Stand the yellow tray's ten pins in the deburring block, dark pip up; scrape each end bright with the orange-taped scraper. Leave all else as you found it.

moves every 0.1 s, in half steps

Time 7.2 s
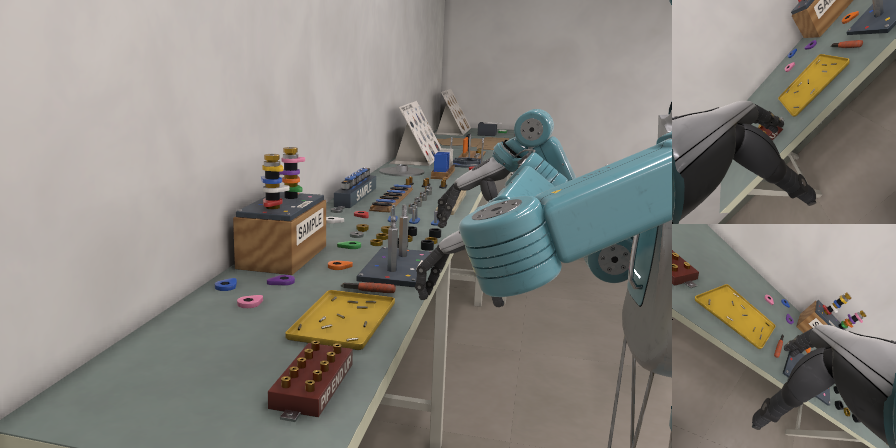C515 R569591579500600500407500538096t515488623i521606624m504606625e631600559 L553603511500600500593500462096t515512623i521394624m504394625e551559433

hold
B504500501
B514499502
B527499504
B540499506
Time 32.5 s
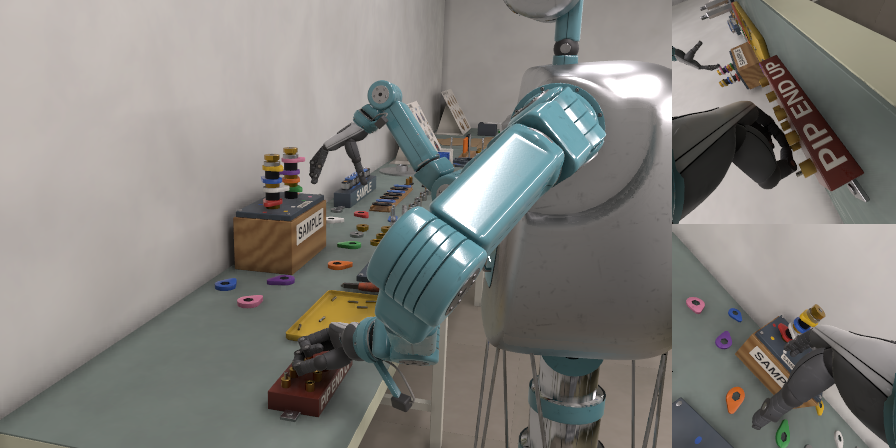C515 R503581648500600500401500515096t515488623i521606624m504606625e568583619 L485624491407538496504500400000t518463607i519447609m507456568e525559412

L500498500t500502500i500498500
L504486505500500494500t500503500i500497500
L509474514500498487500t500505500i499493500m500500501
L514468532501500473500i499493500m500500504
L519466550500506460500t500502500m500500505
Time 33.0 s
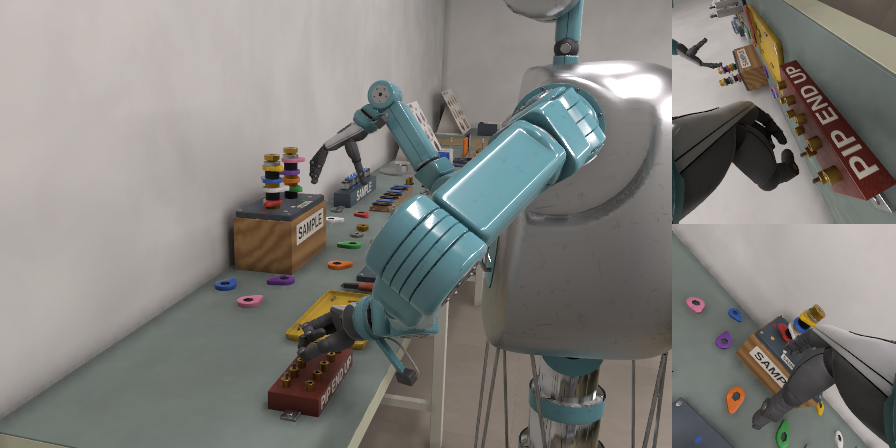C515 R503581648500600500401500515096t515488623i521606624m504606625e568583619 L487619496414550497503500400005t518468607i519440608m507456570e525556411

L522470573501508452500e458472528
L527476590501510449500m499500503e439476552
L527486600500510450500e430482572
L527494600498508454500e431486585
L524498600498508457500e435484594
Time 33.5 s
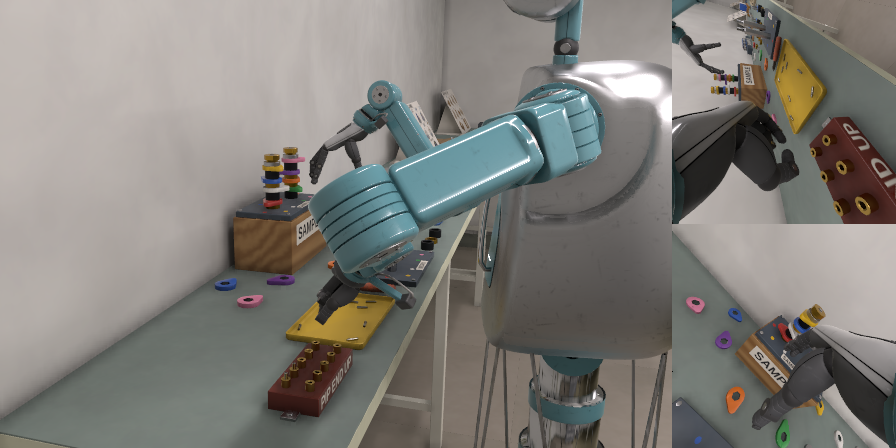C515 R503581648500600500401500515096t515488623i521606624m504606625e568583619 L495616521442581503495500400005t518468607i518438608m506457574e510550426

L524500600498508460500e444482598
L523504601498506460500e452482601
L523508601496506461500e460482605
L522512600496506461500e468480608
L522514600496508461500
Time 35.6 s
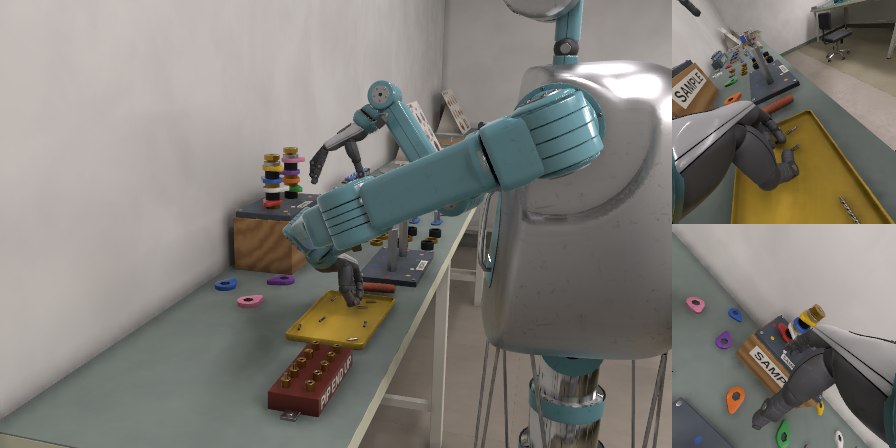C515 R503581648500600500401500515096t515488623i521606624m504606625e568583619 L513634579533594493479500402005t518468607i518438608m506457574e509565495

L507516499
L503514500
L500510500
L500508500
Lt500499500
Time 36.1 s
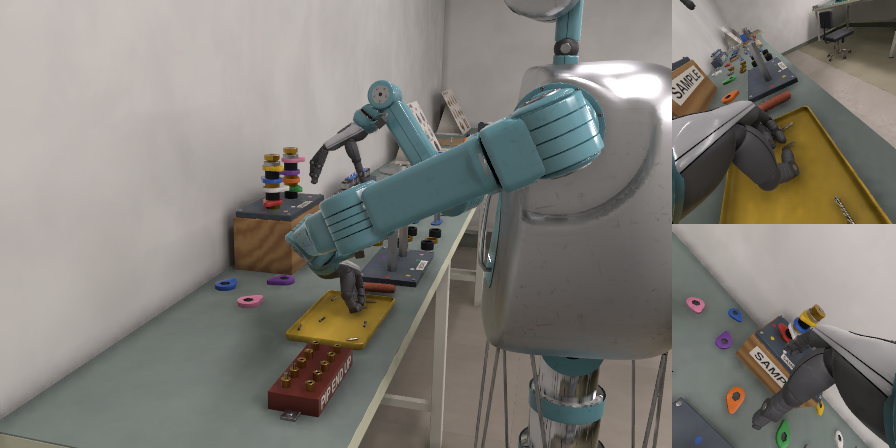C515 R503581648500600500401500515096t515488623i521606624m504606625e568583619 L514636579533594493479500402005t518468606i518439608m506457574e510567495

hold
Li499501499
hold
Lt500497500i500503500
Lt500495500i501505500
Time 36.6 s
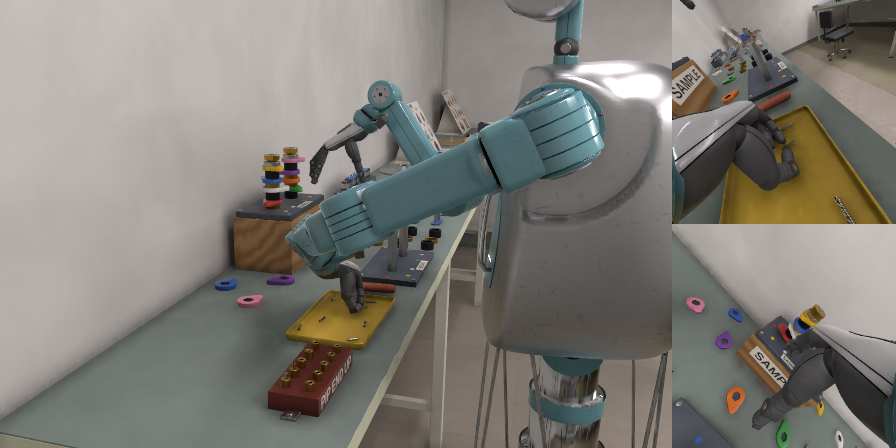C515 R503581648500600500401500515096t515488623i521606624m504606625e568583619 L514636579533594493479500402004t518467606i518440608m506457574e510567495

hold
Li500505500
Li500505500
Li500505500
Lt499498500
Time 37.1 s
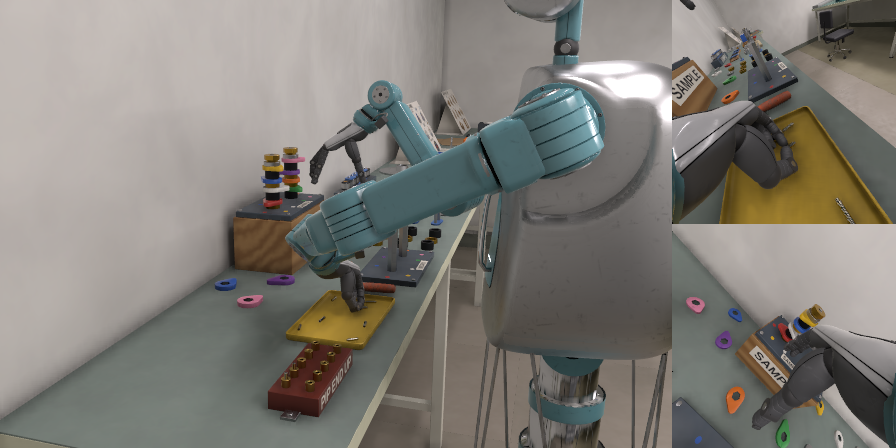C515 R503581648500600500401500515096t515488623i521606624m504606625e568583619 L514636579533594493479500402000t518463606i519446608m506457574e510567495

Lt499502500i500502500
Lt500500499i501502499
Lt500498499i501503498m500500497
hold
Lm500500497
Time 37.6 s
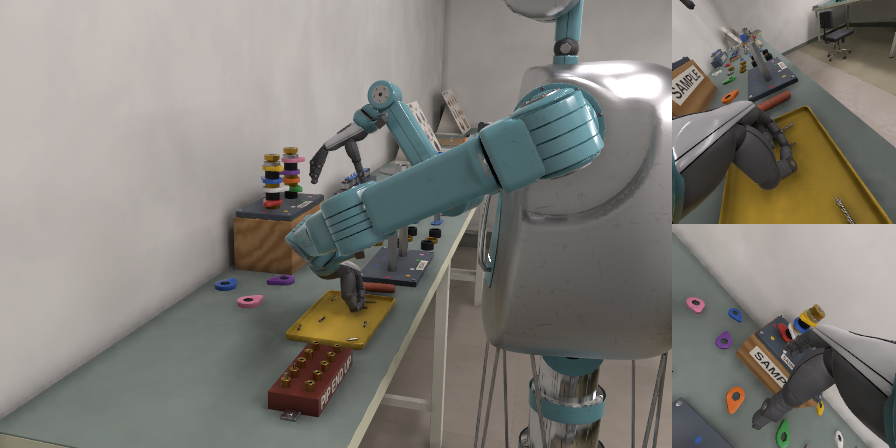C515 R503581648500600500401500515096t515488623i521606624m504606625e568583619 L514637579533594493479500402000t518463605i520447607m506457571e510567495

Li500503499m500500497
Lm500500497
Lm500500497
Lm500500497
L499496498
L499488498i500502499m500499498
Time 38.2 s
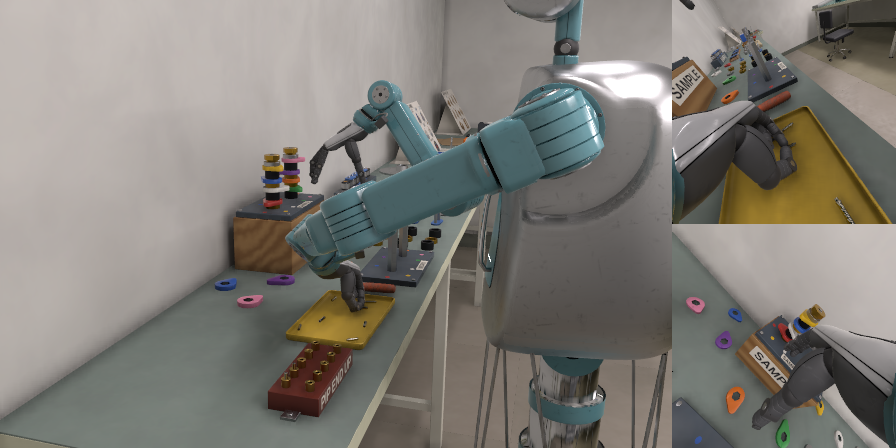C515 R503581648500600500401500515096t515488623i521606624m504606625e568583619 L514636579533594493479500402000t518463606i519447607m506456567e510567495

L499478498t500499499m500499500
L500476500i500501499
L500484500m500500502
Lt500498500
L500498500
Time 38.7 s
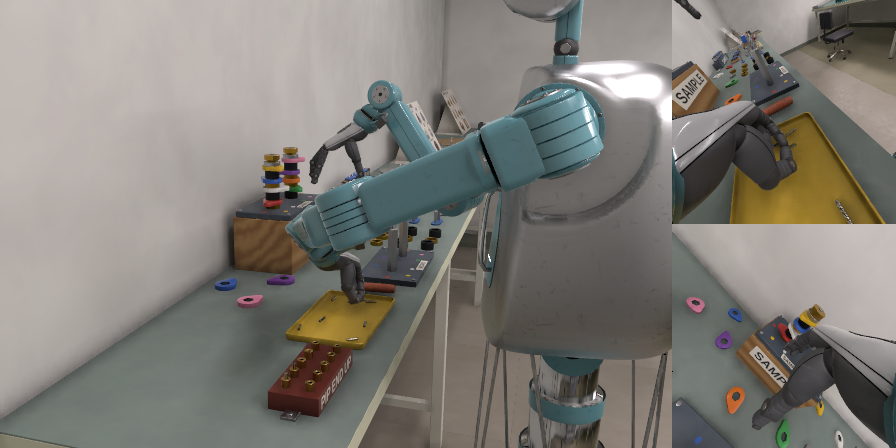C515 R503581648500600500401500515096t515488623i521606624m504606625e568583619 L514632579533594493479500402000t518463605i519447607m506456567e508565494

Li500502500
L499498498
L498488494501498507500e484482485
L496476485503496516500i500503498e470464468
L490468469505494530500
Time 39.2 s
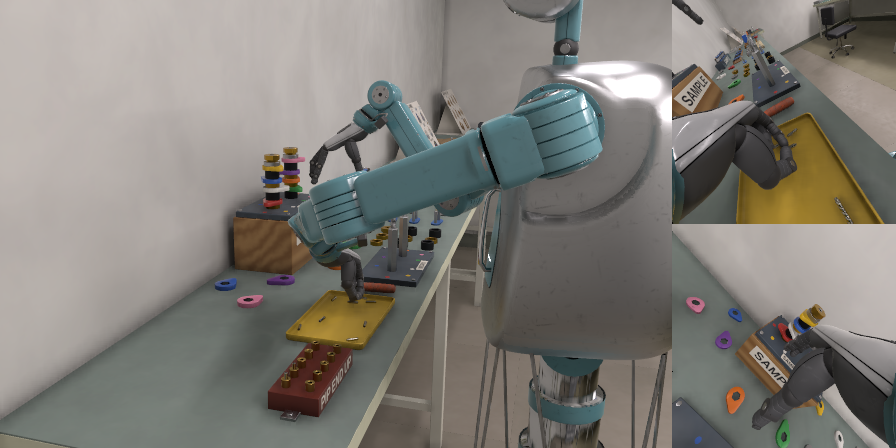C515 R503581648500600500401500515096t515488623i521606624m504606625e568583619 L513630577528596494480500402000t518463606i519447608m506456568e505561490

L486466452507492539500
L484466435508494543500
L484470425506494542500
L483472418506494542500
L479474410505494543500
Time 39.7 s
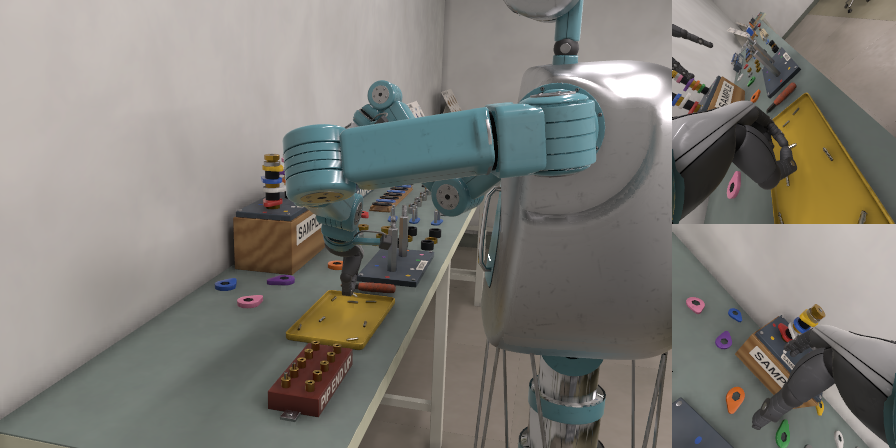C515 R503581648500600500401500515096t515488623i521606624m504606625e568583619 L507622560490600501487500401000t518463606i519447608m506456568e496544471

L474476404505492543500e503504395
L471478404505492543500
L471482404504494541500
L473486403504494541500
L473490400502492543500
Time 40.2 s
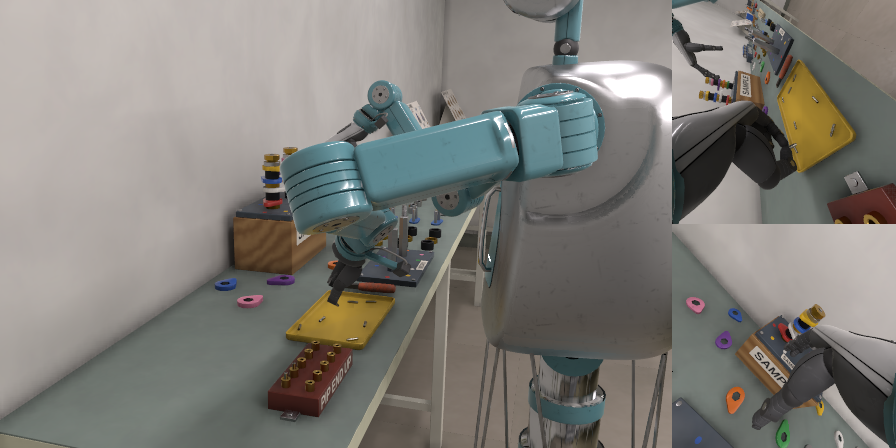C515 R503581648500600500401500515096t515488623i521606624m504606625e568583619 L499616535453588504493501400000t518463606i519447608m506456568e501547443

L473494400501492544500e543514408
L471498401500492547500e550516416
L470504402500492550500e556522418
L473512410499492551500e557530434
L479516423497492552500e548532457
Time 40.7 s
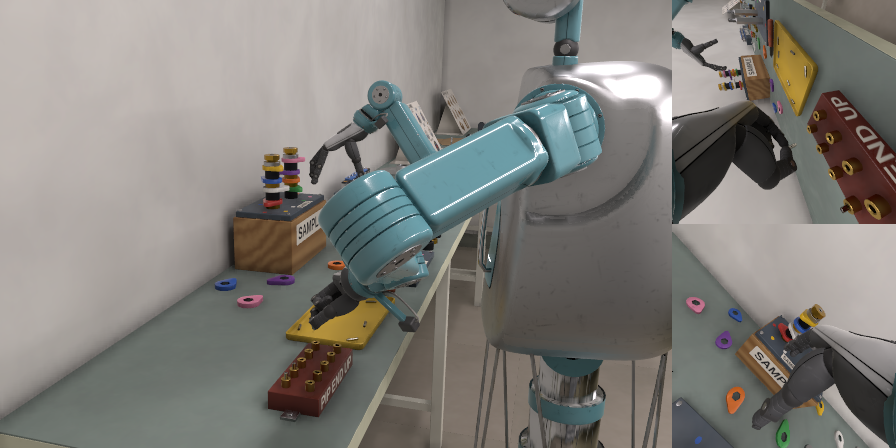C515 R503581648500600500401500515096t515488623i521606624m504606625e568583620 L490615509421561499501500400000t518463606i519447608m506456568e514552421

L486520444499492545500e532532478
L490522464500494534500
L493520482500496521500
L496516493499498511500
L500510497
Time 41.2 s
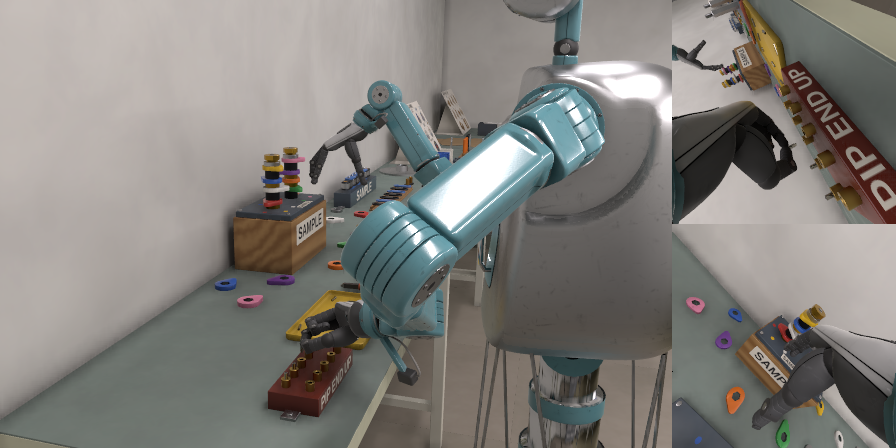C515 R502581648500600500401500515096t515488623i521606624m504606625e568583619 L487619499408538495506500400000t518463606i519447608m506456568e519559418

hold
hold
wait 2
L498508501
L497514503
L497514503
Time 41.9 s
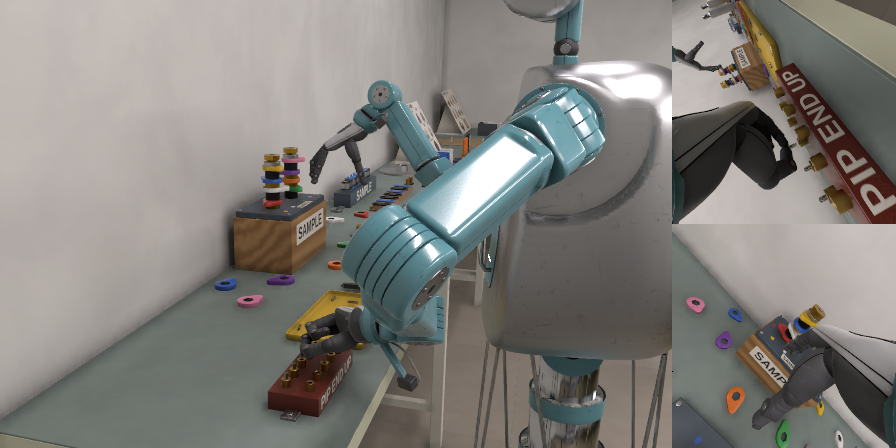C515 R503581648500600500401500515096t515488623i521606624m504606625e568583619 L487621499408538495506500400000t518463606i519447608m506456568e519560419

L498508501
L500508500
L500508500
L500508500
L500508500
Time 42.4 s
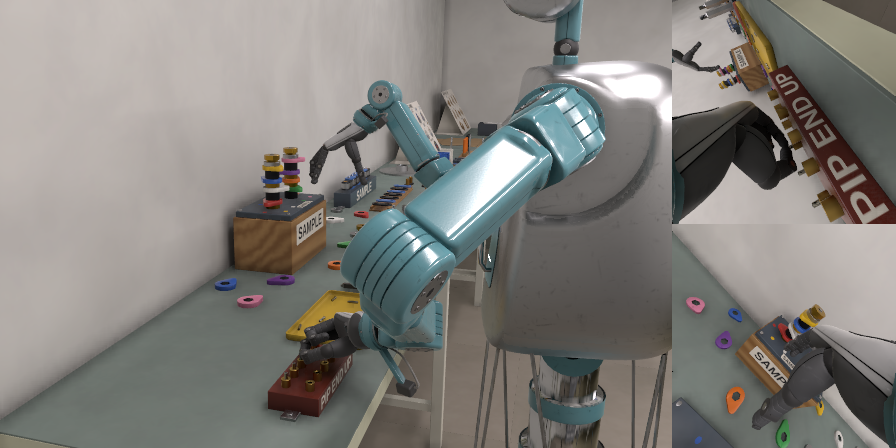C515 R503581648500600500401500515096t515488623i521606624m504606625e568583619 L487623500408538495506500400000t517463606i519447608m506456568e519561420

hold
L500502500
hold
hold
Li500501499
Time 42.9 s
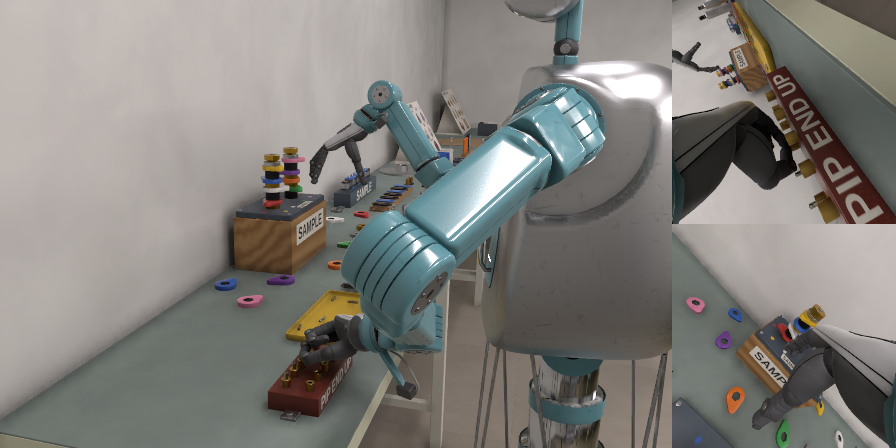C515 R503581648500600500401500515096t515488623i521606624m504606625e568583619 L487624499408538495506500400000t518463606i519447608m506456568e519562420

L500500500500498500500t500501500i500501500
L500500500500496500500i500499500
L501498502500496500500t500502500i500498500
L504486505499498496500t500503500i500497500
L506472510501498489500t500505500i499493500m500500502
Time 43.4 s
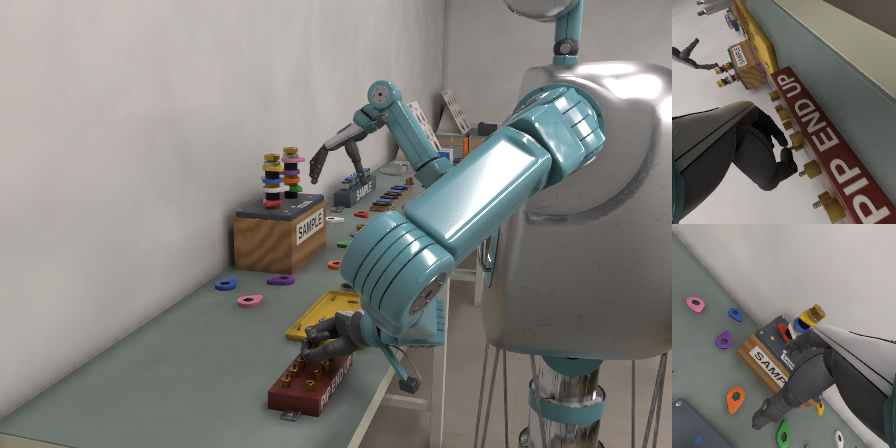C515 R503581648500600500401500515096t515488623i521606624m504606625e568583619 L488622500409540492508500400000t517465606i519445608m506456568e519562421

L507466523503488476500t500503500
L507468536506480464500t500501500i499495500m500500502e469486531
L507472557508474454500m500500502
L504478573511472451500m500500502
L506486587513472450500m500500502
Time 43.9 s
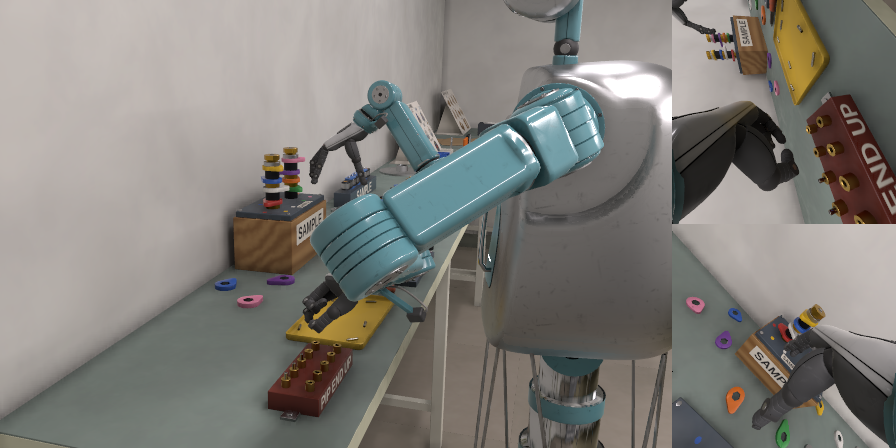C515 R503581648500600500401500515096t515488623i521606624m504606625e568583619 L490616513432570481528501404005t517467606i518439608m506456571e510559430

L504496594515470450500m500500502
L502504601520470452500m500500502e468512592
L500510602521470453500m500500502e478514589
L499518601524472454500e491520579
L499524595528472455500e500528565
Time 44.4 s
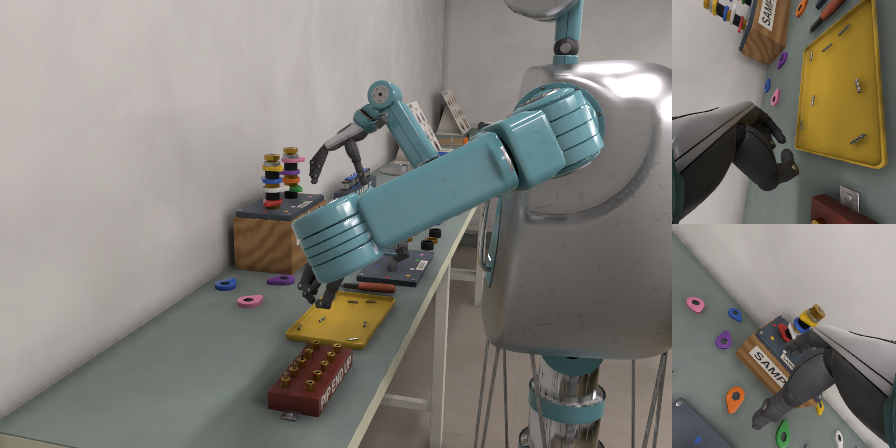C515 R503581648500600500401500515096t515488623i521606624m504606625e568583619 L492620540474595483553500415005t517467606i518438608m506456573e503563454

L497530586530470459500m500500501
L497536576532472460500
L497536558531474466500
L497534539528478471500
L497532521519484482500
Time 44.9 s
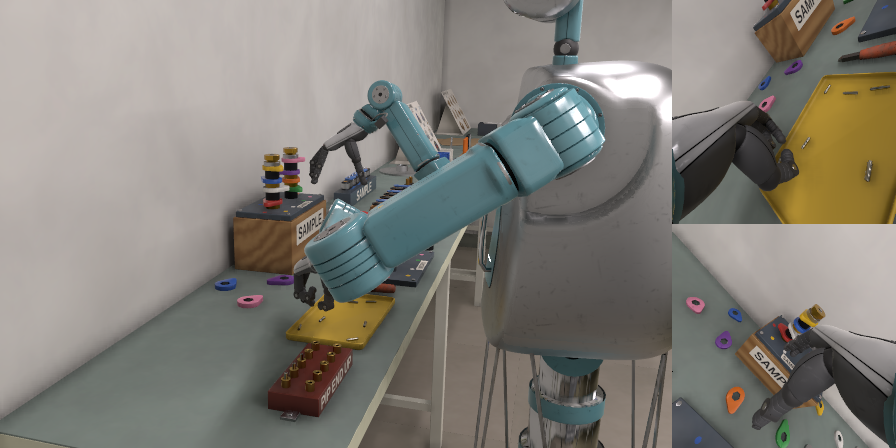C515 R503581648500600500401500515096t515488623i521606624m504606625e568583619 L492628557507600506571499430005t517467606i518438608m506456574e507573463

L499528511511492491500
L501518504506496498500
hold
hold
hold
hold
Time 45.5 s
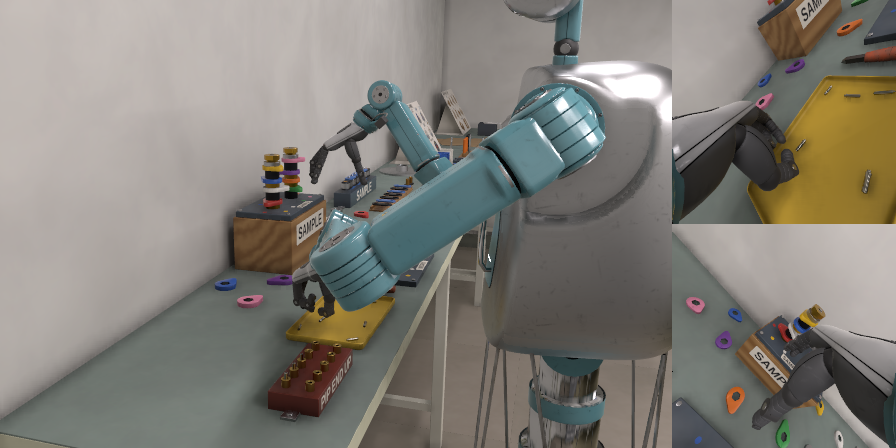C515 R503581648500600500401500515096t515488623i521606624m504606625e568583619 L492631558509599510573500432005t517467606i518438608m506456574e509575463

L507508505
L512516511502496499500
L510518512
L506516508499496498500
L504514505
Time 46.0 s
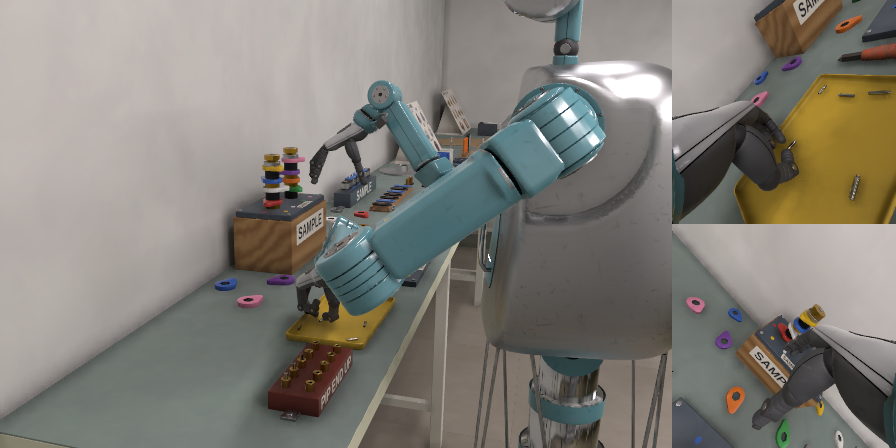C515 R503581648500600500401500515096t515488623i521606624m504606625e568583619 L495635560510599510575499434005t517467606i518438608m506456574e510578466

L503514503500498500500
L501510502
L500508500
L499506498
hold
hold
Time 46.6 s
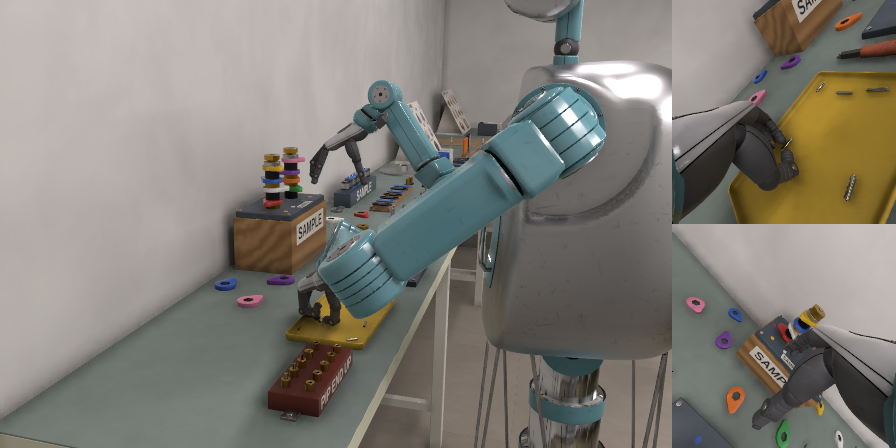C515 R503581648500600500401500515096t515488623i521606624m504606625e568583619 L495636561509599511575500434004t517467606i518440607m506456574e511579466

Lt500495500i500504500
hold
Li500504500
Li500505500
hold
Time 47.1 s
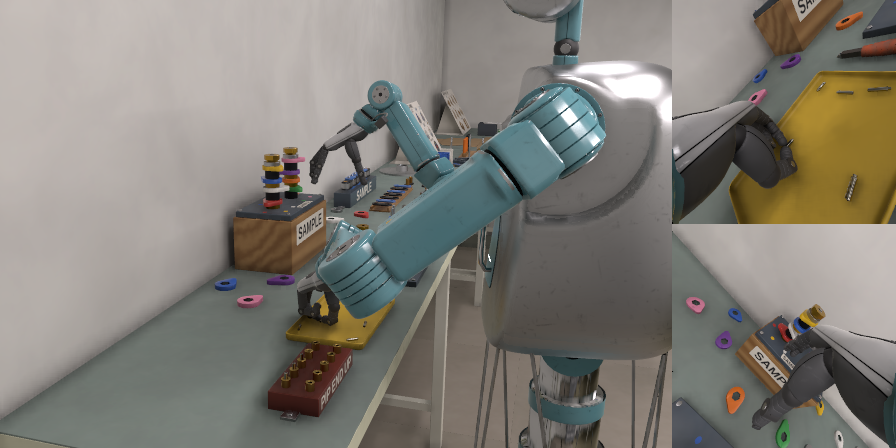C515 R503581648500600500401500515096t515488623i521606624m504606625e568583619 L495637561509599511576500434000t518463606i519445608m506456574e511579466

Lt500498500i501505500
Lt500502500i500501500
Lt500500499i500502499m500500498
Lt500499498i500502498m500500497
Lt501497499i501503499m500500497
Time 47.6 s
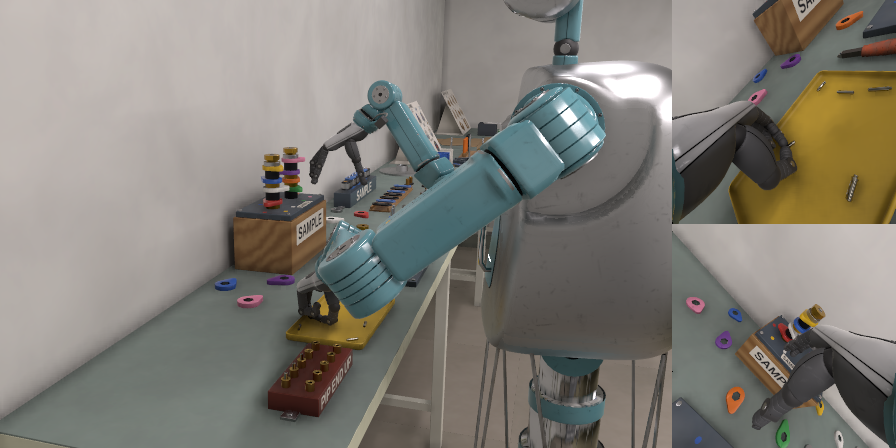C515 R503581648500600500401500515096t515488623i521606624m504606625e568583619 L495637561509599511576500434000t518463605i519447607m506456572e511579466

Lm500500497
Lm500500497
Lt500497499m500500497
Li500503499m500500497
Lm500500497
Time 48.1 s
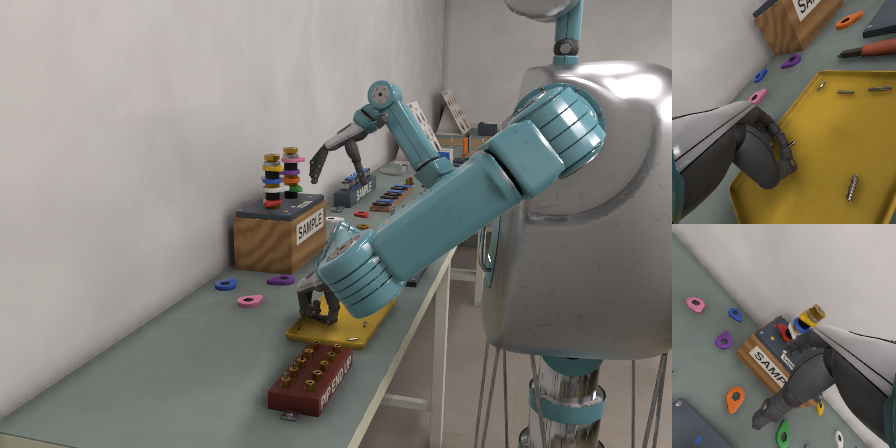C515 R503581648500600500401500515096t515488623i521606624m504606625e568583619 L495637560509599511576500434000t518462606i519447608m506456567e511579466

L500498500t500498499m500500497
L500490500i500502499e493490501
L500482500m500499500
L500474500t500499499m500500501
L500478500t500499500m500500502
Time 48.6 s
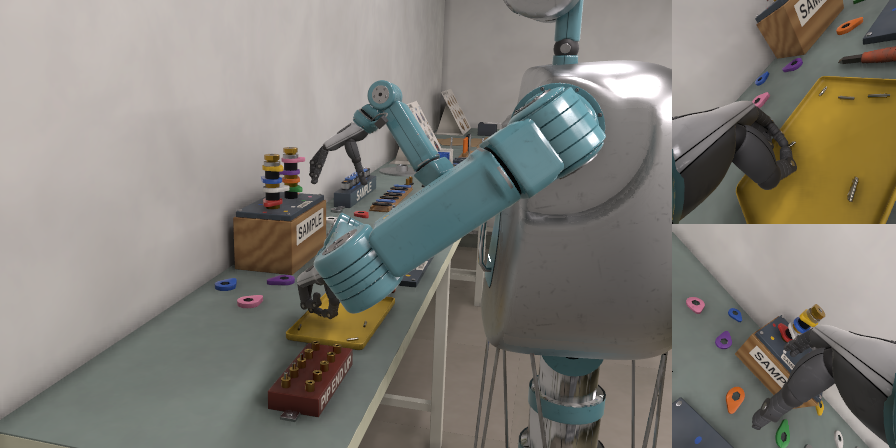C515 R503581648500600500401500515096t515488623i521606624m504606625e568583619 L495633560509599511576500434000t518463606i519447608m506456566e510577466

hold
hold
hold
L499488496495504504500t500498499m500500501
L498476491489508509500
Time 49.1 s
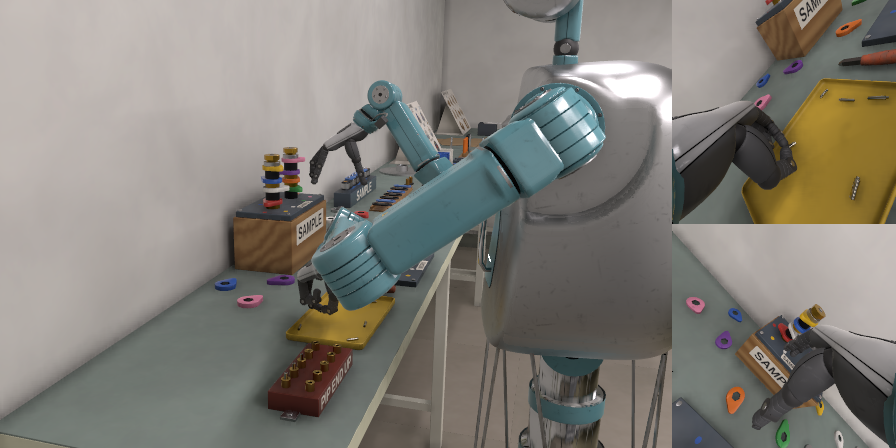C515 R503581648500600500401500515096t515488623i521606624m504606625e568583619 L494630560508599508574500433000t518463606i519447608m507456567e509576466

L499468483481514518500
L501466470475522526500
L499464456470526533500
L498464442469528537500e478458480
L497466429468528540500e480458467
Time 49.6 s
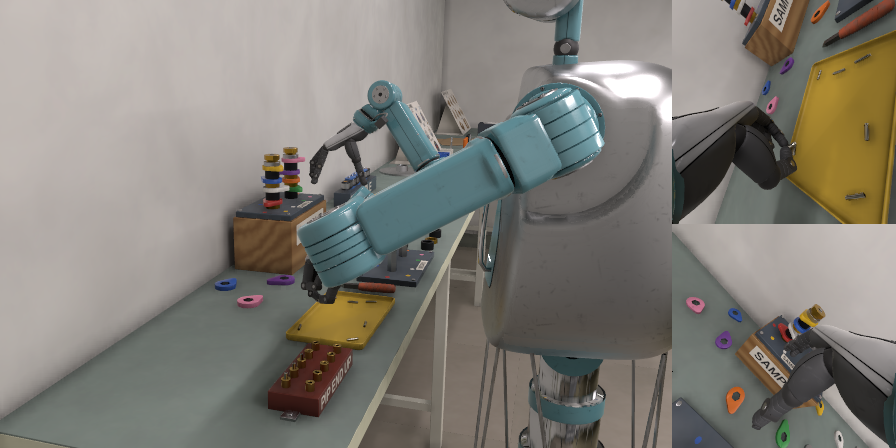C515 R503581648500600500401500515096t515488623i521606624m504606625e568583619 L493621548479597486558501419000t518463606i519447608m507456568e504568464

L497468422470530541500e485464455
L497474416474530543500e493470446
L496480412477528543500
L497486410478528545500
L497492413481528545500
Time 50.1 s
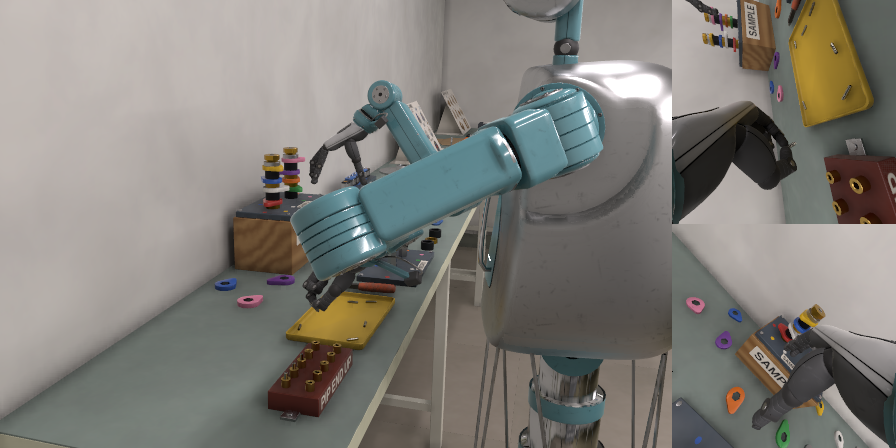C515 R503581648500600500401500515096t515488623i521606624m504606625e568583619 L491614525438575477534500406000t518463606i519447608m507456568e503560448

L498500420485528547500
L499508428486528549500e526496431
L499514440488528547500
L498518454492526543500
L500522469496520535500
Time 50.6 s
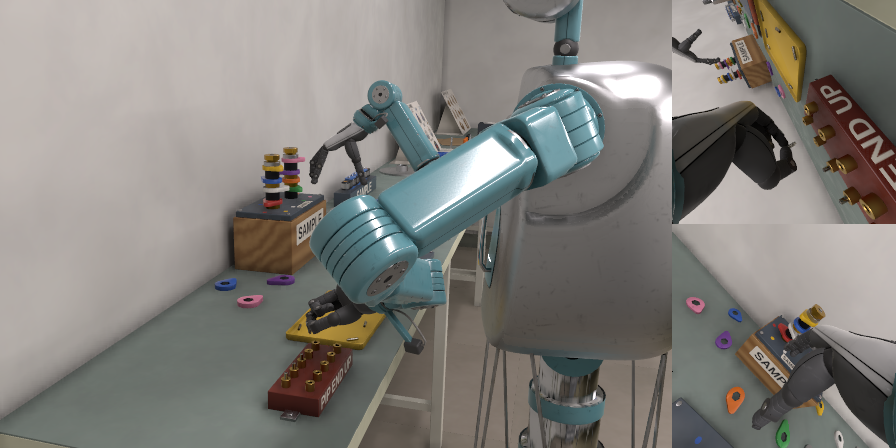C515 R503581648500600500401500515096t515488623i521606624m504606625e568583619 L489616509409541490510500401000t518463606i519447608m507456568e510560431

L500522482498514525500
L499520490499508514500
L499514496500504506500
L499508498
L500504500
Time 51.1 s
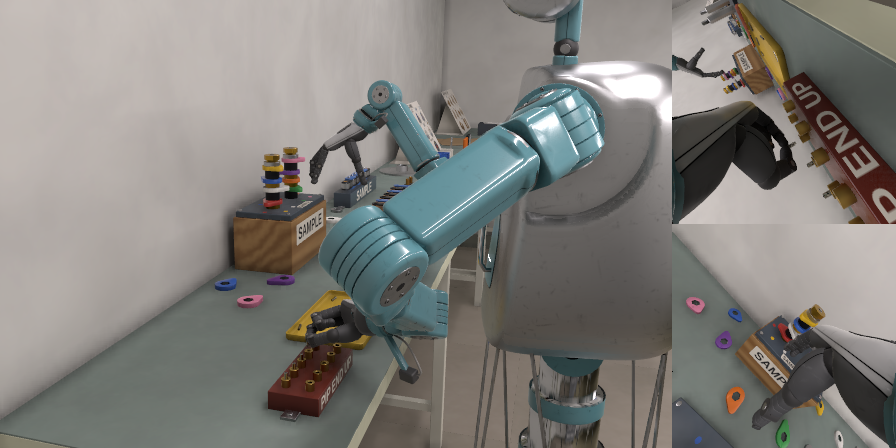C515 R503581648500600500401500515096t515488623i521606624m504606625e568583619 L489620507406533495505500400000t518463606i519447608m507456568e513562429

hold
hold
hold
L501506502
L501510502
L501510502
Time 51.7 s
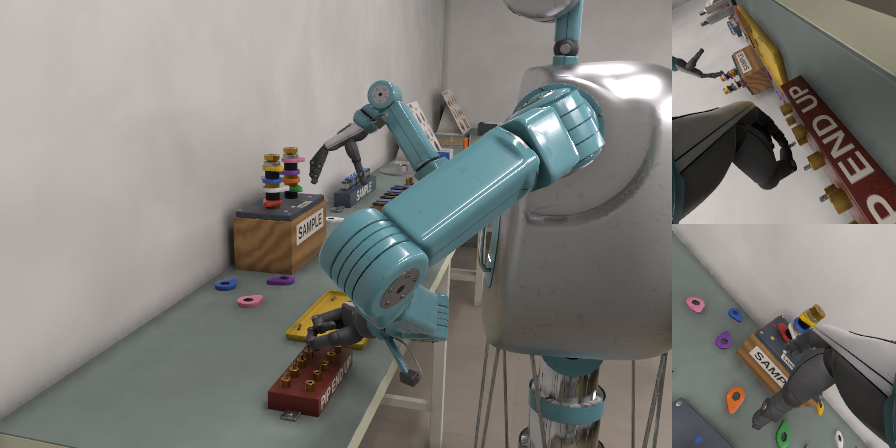C515 R503581648500600500401500515096t515488623i521606624m504606625e568583619 L489621507406533495505500400000t518463606i519447608m507456568e513563429

L500508500
L500508500
L500508500
L500508500
L500508500
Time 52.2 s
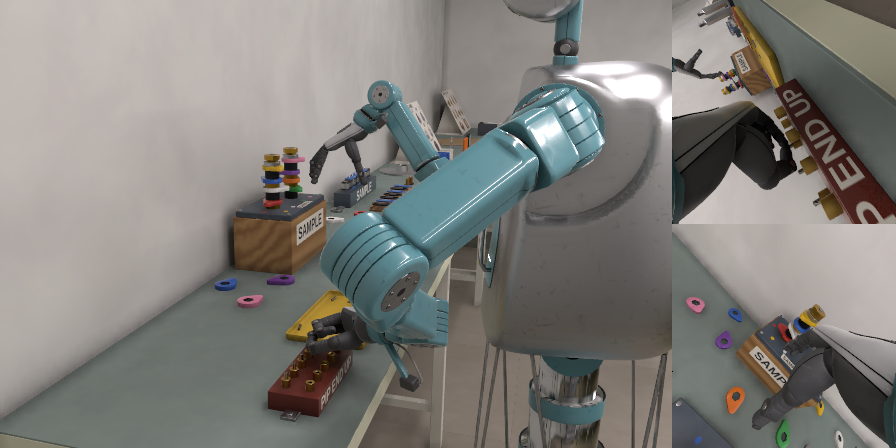C515 R503581648500600500401500515096t515488623i521606624m504606625e568583619 L489623507406533495505500400000t517463606i519447608m507456568e513565430

L500506500
hold
hold
hold
Lt500499500i500501500
L500500500501502502500t499500500i500501500
